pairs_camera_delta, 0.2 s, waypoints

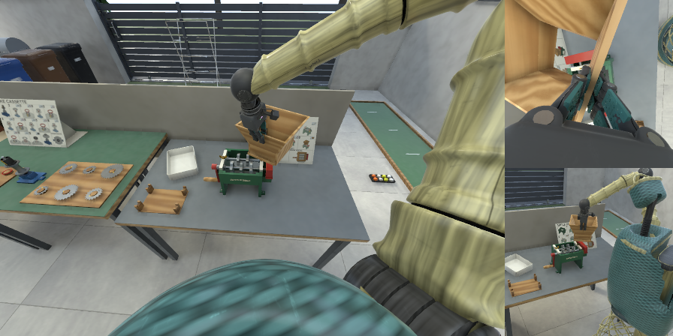R 30 -123 665, 21 45 87, -52 80 -29, 7. Base. Head -19 46. Camera 791, 0 -70 -72

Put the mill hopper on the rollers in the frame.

position x=-32 y=-6 z=-14 rotation rx=+1.0 ry=-5.6 rz=-6.4 grip=-7 | base forward=+0 left=+0 turn_left=+0.0
